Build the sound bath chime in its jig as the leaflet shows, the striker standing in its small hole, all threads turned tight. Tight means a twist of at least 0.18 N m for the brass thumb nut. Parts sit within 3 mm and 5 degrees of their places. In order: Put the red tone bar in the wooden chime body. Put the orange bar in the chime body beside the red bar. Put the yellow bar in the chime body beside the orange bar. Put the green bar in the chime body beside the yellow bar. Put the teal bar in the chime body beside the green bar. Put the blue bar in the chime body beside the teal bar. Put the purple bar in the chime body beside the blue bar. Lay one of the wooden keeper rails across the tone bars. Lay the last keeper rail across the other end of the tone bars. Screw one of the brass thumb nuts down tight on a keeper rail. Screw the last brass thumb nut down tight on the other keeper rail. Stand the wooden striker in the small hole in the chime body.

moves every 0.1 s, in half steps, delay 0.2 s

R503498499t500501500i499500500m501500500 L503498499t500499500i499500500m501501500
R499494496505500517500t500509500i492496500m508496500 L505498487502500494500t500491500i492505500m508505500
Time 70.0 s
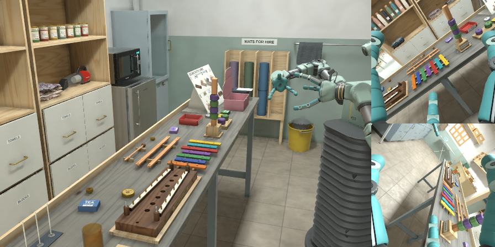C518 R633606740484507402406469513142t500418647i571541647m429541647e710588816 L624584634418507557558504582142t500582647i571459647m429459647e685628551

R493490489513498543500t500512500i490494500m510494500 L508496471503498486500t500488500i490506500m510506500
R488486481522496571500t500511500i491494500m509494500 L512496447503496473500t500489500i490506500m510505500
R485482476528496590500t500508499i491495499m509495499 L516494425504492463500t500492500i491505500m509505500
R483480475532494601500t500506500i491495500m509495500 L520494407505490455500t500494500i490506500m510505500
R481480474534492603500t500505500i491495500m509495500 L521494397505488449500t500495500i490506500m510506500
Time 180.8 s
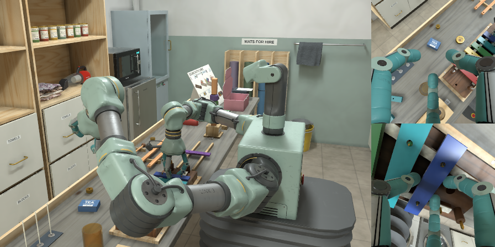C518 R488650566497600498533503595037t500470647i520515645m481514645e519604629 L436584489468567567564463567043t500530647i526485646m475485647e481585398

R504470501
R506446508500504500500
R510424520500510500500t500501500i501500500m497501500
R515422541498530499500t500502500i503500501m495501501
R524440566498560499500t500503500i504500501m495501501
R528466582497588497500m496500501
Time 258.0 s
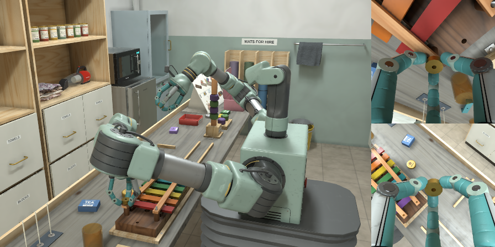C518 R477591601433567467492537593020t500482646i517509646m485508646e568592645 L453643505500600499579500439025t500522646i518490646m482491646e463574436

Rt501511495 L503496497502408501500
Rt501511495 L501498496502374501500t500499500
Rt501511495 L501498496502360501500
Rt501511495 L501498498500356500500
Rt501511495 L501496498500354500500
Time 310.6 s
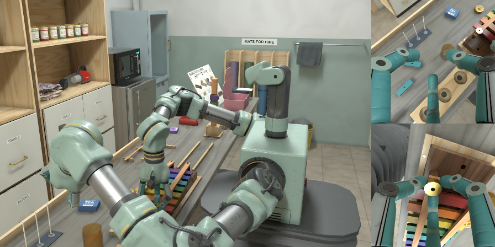C518 R478643496500600500415500553022t500481647i517510646m484509646e495577564 L432598444467567566563463569045t500531646i527484646m474485647e502597374

R503494503500526500500t500522488i474484482m524486483
R503494503500566500500t500520489i476484484m523487485
R503494503500604500500t500519490i478485485m521487486
R504494501500624500500
R504494501500632500500m519486487e494518500
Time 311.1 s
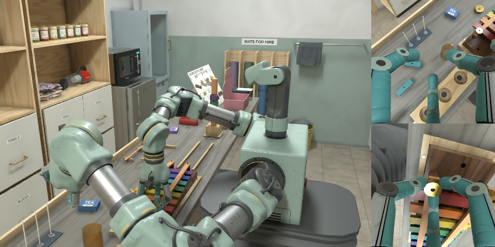C518 R478643497500600500422500563019t500482646i515509645m486509645e495578564 L432598444467567566563463569045t500531646i527484646m474485647e502597374

R502494501499634502500
R502494501499636502500
R502494501501634503500
R501494503500610500500t500521489i475485483m521484485
R501494503500568500500t500523486i472483479m524483481
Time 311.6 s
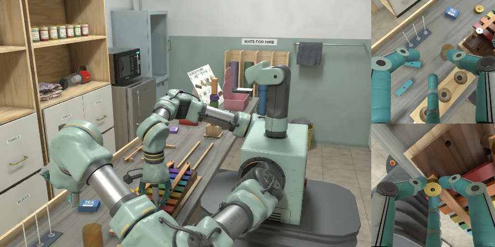C518 R478643497500600500499500600020t500482646i516509646m486509645e494581565 L432598444467567566563463569045t500531646i527484646m474485647e502597374

R501494503500532500500t500526484i469481476m527481478
Rt500527483i468481474m528480476
Ri469480474
hold
R501494503500508500500
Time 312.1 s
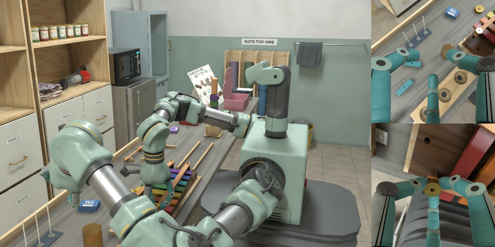C518 R478643497500600500546500589019t500482646i515509645m486509645e494582565 L432598444467567566563463569045t500531646i527484646m474485647e502597374

R501494503500540500500
R501494503500576500500e494518498
R501494503499604502500
R501494503499616502500
R501494503502620501500
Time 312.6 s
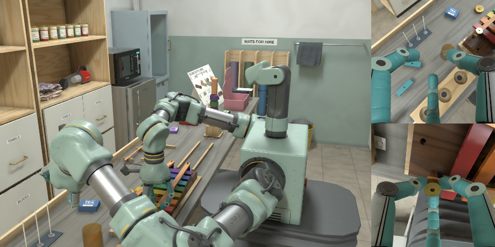C518 R478643496501600500556500583019t500482645i515509645m486509645e493583565 L432598444467567566563463569045t500531646i527484646m474485647e502597374

R501494503502622501500
R501494503500622500500
R501494503500618500500m527479476
R501494503500602500500e495524496
R501494504500586500500
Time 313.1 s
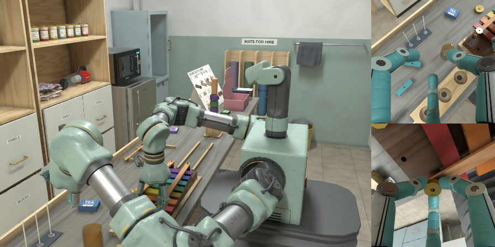C518 R478643496500600500599500510019t500482645i515509645m486509645e492587565 L432598444467567566563463569045t500531646i527484646m474485647e502597374

R501494504502572501500
R501494504502566501500m525476477
R502494505500564500500
R502494505500564500500i467484475m524473477
R502494505500566500500
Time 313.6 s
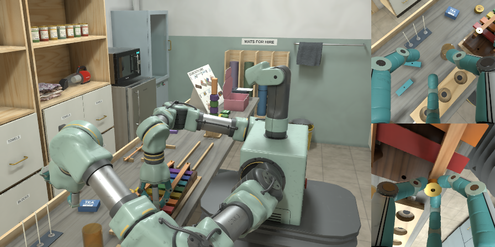C518 R478643496500600500588500452019t500483645i516506645m488512644e491591565 L432598444467567566563463569045t500531646i527484646m474485647e502597375

R502494505500560500500
R502494505500544500500i466486475m522471477
hold
Rt501526484i465489475m520469477
hold
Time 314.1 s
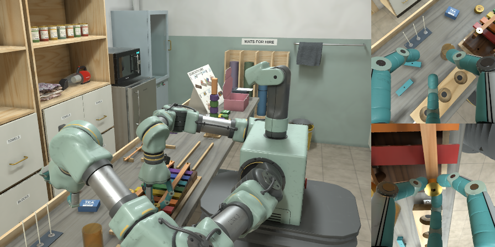C518 R478643496500600500562500421019t500482645i517505645m490513644e491594565 L432598444467567566563463569045t500531646i527484646m474485647e502597375

Rt501526483m520468476
hold
Rt501526483i465490475m519467476
Rt501526484m519466476
Rt501526484i465491476
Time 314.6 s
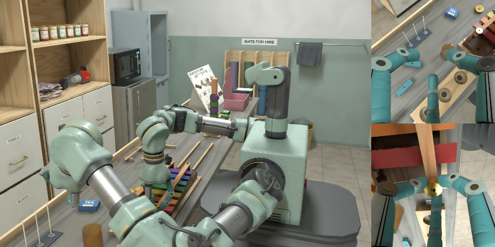C518 R478643496500600500559500419019t500482645i517505645m489513644e491594565 L432598444467567566563463569045t500531646i527484646m474485647e502597375

Rt501526484
Rt501526484i465491476m519465475
Rt501526484
Rt501526484
R502494505t502526483i466490476
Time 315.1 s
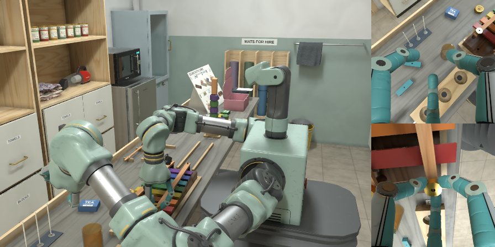C518 R478643496500600500559500419019t500482645i516507645m488512645e491594565 L432598444467567566563463569045t500531646i527484646m474485647e502597375

Rt502526484m519465475
Rt502527484i467489477
Rt502527483i468488477
Rt502527483
Rt502527483i470487478
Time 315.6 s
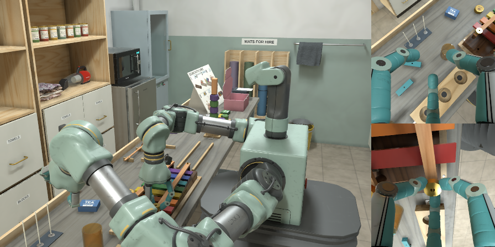C518 R478643496500600500559500419019t500482645i513510645m487511645e491594565 L432598444467567566563463569045t500531646i527484646m474485647e502597375

Rt501518490i479491487m518476483
Rt500505498i494498498m504494498
Rt500499500i501500500m499500500
Rt500498500i502501500m498501500
Rt500497500i502502500m497500500
Rt500494500i505503500m494500500
Rt500494501i507503501m492500500
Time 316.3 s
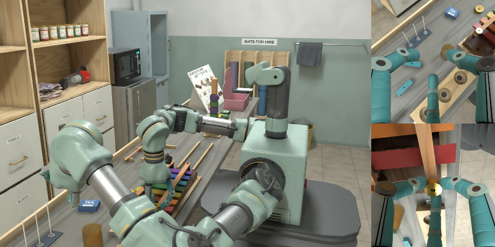C518 R478643497500600500558500419024t500480645i515511646m485514646e491594565 L432598444467567566563463569045t500531646i527484646m474485647e502597375

Rt500495501m491500500
Ri505501501m495500501
Ri503500500
R504490501499500502500t500499500
R502470505499502504500
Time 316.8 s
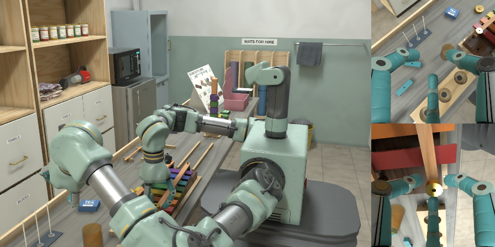C518 R478642497500600500558500418039t500473646i523514647m476514647e491594565 L432598444467567566563463569045t500531646i527484646m474485647e502597375

R500444517498504506500
R497422544497504509500
R494418576495506513500t500504500i496498500m505497499e522454571
R489438611495506515500e527472603
R485462633495508515500t500504500i496498500e534492626
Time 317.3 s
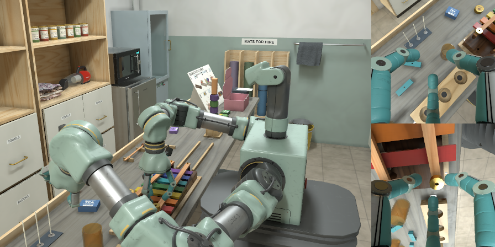C518 R477634500497600499557501418040t500472646i524514646m476514647e492589567 L432598444467567566563463569045t500531646i527484646m474485647e502597374

R482484646495506515500t500501500i499499500e541508635
R481492650495506515500t500507497i491495496m509495496
R481496650495506513500t500501500i499499500m501499500
R481496650495506513500t500506498i492495497m507496497
R483498651495508513500t500497502i503502502m496502502
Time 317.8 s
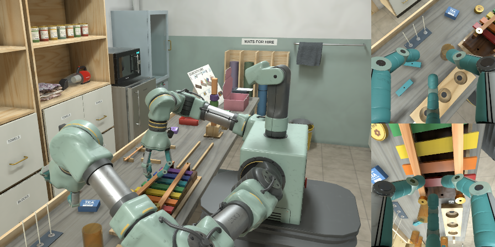C518 R473628527486599495553503415024t500479645i517510645m484510645e499587592 L432598444467567566563463569045t500531646i527484646m474485647e502597374

R483498651495508513500t500501500i499499500m501499500
R482498653495508513500t500497501i504502502m496502502
R480496652495506513500
R480496652495506515500
R481496650495506515500t500499501
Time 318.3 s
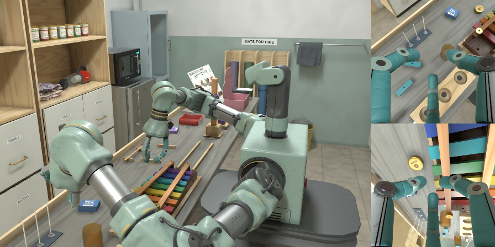C518 R468628557477597492548504412024t500479646i517510646m483510646e515590617 L432598444467567566563463569045t500531646i527484646m474485647e502597374

R481498650495506515500
R483498651495506513500
R481498650493506513500
R480498652493506513500
R480496652493506514500
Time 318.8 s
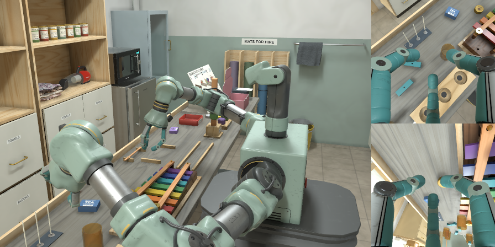C518 R464628587467594489544505410028t500478647i519511646m481511646e533596633 L432598444467567566563463569045t500531646i527484646m474485647e502597374

R482496653493508514500
R483496651493508514500
R483498651493508514500
R481498650495506515500
R481498650495506515500
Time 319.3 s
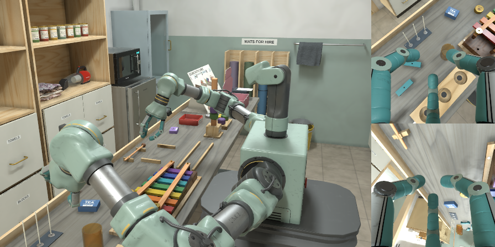C518 R459627617459590486540504408028t500478647i519511646m481511646e546600641 L432598444467567566563463569045t500531646i527484646m474485647e502597374

R481498650493506513500
R482500646493506514500
R483508638493506513500
R485522620495506515500
R490544590493506513500
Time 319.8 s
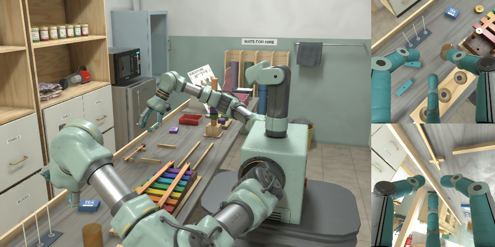C518 R454627646450585483536502407028t500478647i519511646m481511646e549602642 L432598444467567566563463569045t500531646i527484646m474485647e502597374

R494566559494506511500
R499580534495506509500
R500582517497504509500
R503574510497504508500
R502558505498502506500
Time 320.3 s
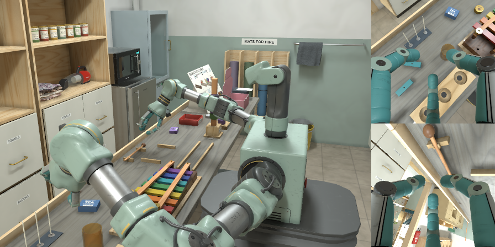C518 R452638662443580481532501405028t500478647i519511646m481511646e546606641 L432598444467567566563463569045t500531646i527484646m474485647e502597374

R502536501499502504500
hold
R503504499
hold
hold
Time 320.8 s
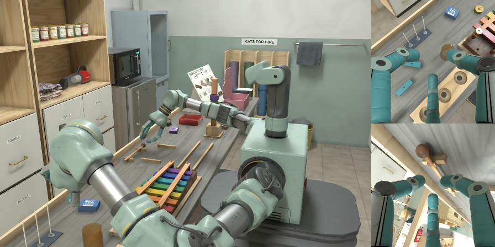C518 R452648663440578481531501405028t500478647i519511646m481511646e549614642 L432598444467567566563463569045t500531646i527484646m474485647e502597374

R493508489
R484518479498500499500
R475528468
R472530465497500501500
R471528467
R476526472
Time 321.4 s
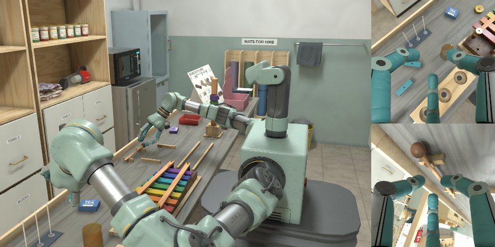C518 R450650661441578481531500405028t500478647i519511646m481511646e548615641 L432598444467567566563463569045t500531646i527484646m474485647e502597374

R479524480
R483520488
R486518491
R489514494
hold
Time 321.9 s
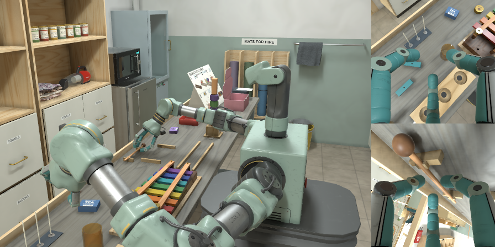C518 R444656655440577480531500405028t500478647i519511646m481511646e545619640 L432598444467567566563463569045t500531646i527484646m474485647e502597374

hold
hold
Rt500505500i497498501m503499501
Rt500506500i496498501m503498501
Rt500506500i496497500m504498500
Rt500506500i494497500m505497500
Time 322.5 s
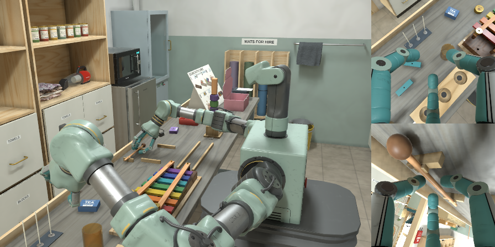C518 R443658655440577480531500405027t500478647i518511647m482511646e543620639 L432598444467567566563463569045t500531646i527484646m474485647e502597374

Rt500506500i494497500m505497500
R503498499t500506500i495497500m505497500
Rt500506500i499499499m505497500
Rt500500499m505497499
Rm505497499
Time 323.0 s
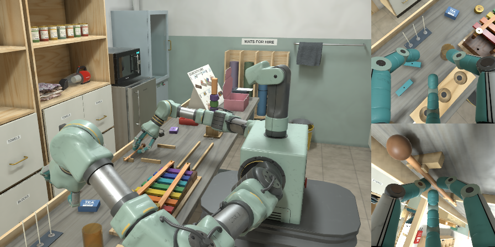C518 R443658655440578480531500405011t500488647i513508648m488507647e543620639 L432598444467567566563463569045t500531646i527484646m474485647e502597374

Rt500499499m505497500
R502498501t500501500i498499499m503499500
Rt500505498i494497497m503499497
Rm503499497
Ri494496497
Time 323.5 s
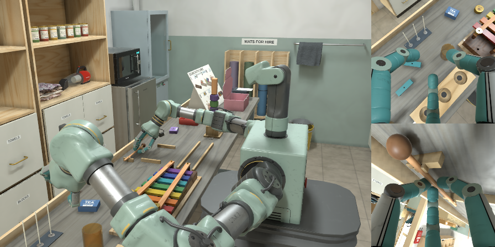C518 R443658655440577480531500405007t500488647i513508647m493503647e543620639 L432598444467567566563463569045t500531646i527484646m474485647e502597374

Rt500502499m502500499
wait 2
R503484499 L508504513501504490500
R503472497 L513512528501506479500
R504458489502494501500 L518522546499512466500
R507454475504488501500 L520528558499514460500
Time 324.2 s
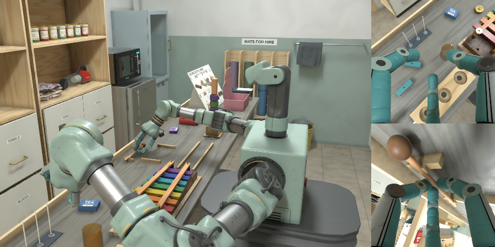C518 R443658655440577480531500405006t500490646i513508647m494503646e543620639 L432598444467567566563463569045t500531646i527484646m474485647e502597374

R508442452509478505500 L523530567498516453500
R512430430512468508500 L526532571496516452500
R515416410515460512500 L526532571494516451500
R517406398516454514500 L527534569494516451500
R518404390517450517500 L527534569492516451500
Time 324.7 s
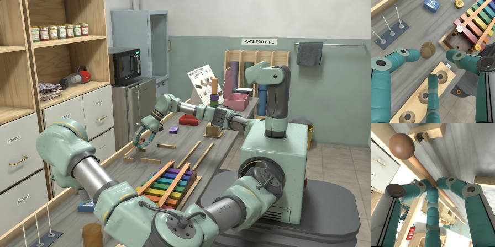C518 R444649649441577477540504408005t500490646i513508647m494503646e545616640 L436604456493574567556447564045t500531646i527484646m474484647e493592381

R518404388517450519500 L527534569492516451500
R519408386518448521500 L526532571489516452500e437482571
R518410383518448521500i495495497m502501499 L525532568489514454500e441486570
R520418378519446524500 L522526559491512461500
R521424374519446526500 L516520544492510469500
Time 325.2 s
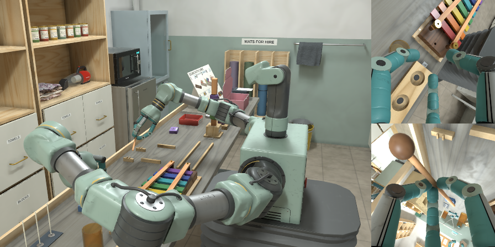C518 R446630627441574467566520427005t500490646i513508647m494503646e548610642 L442611470526574562542433561045t500531646i527484646m474484647e481589392

R521434369520444528500 L510512525
R522440366519444530500
R521450363520442533500 L505500504
R521458361520442534500 L504498501500500500500
R523468357519442536500
